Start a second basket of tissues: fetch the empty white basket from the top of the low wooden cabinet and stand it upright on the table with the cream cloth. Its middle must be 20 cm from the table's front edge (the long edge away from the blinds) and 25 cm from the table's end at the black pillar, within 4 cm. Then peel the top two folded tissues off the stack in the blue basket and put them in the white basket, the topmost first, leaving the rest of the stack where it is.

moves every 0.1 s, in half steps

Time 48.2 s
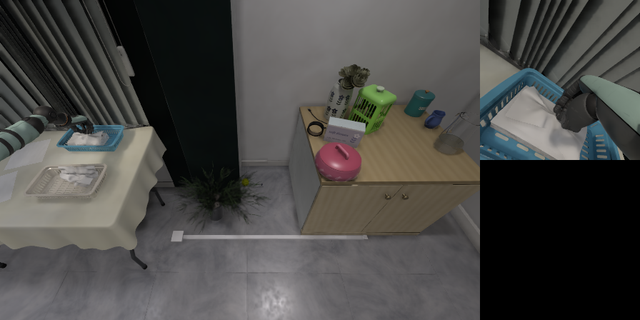C548 R285676470500600503507497600000t515550619i521555624m505553623r489553622l470554610e281616359

R500454500t504515492i499485494m500495498r500498499l500498500
R500448500
R500458500t500490505i500501501m500501502r500496500l501496500
R500480500t500492505i500498501m500499502r500499500l500499500
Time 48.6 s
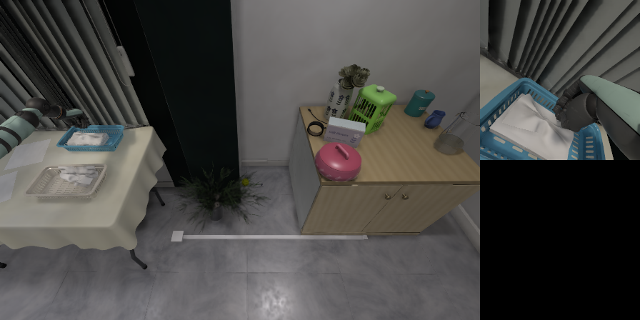C548 R285667470500600503507497600000t515547621i521556625m505553624r489550622l471552610e281617358

Rt500493505m500498502
Rt500498502i500495500
R500500500t501506498i500495498m500497499
Rt502520491i499488495m500494496
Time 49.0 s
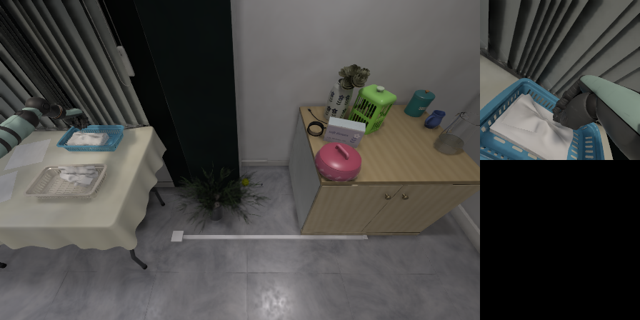C548 R285667470500600503507497600000t515543624i521553625m505551626r489551621l471552610e281617358

R500494500t502517493i499490496m500494497
R498482499t501507498i500495498m500497499
R497476501t501501500i500498499m500499500
R497486501498500499500
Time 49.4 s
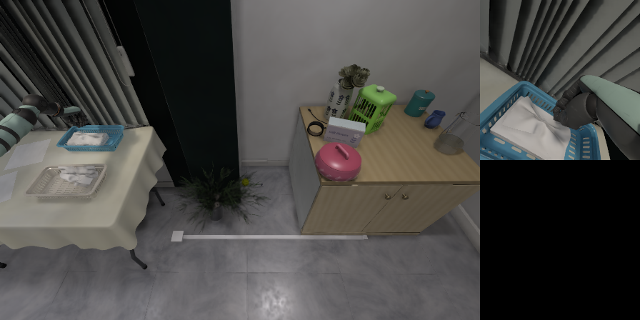C548 R285663470500600503507497600000t515544624i521554625m505551626r489551621l471552610e280617359

Rt500502499
Rt500502499
hold
R502502501t500501500i500499500m500500499r500501500l500501500
R501508503t500492501i501507501m500508501r499509501l498509501
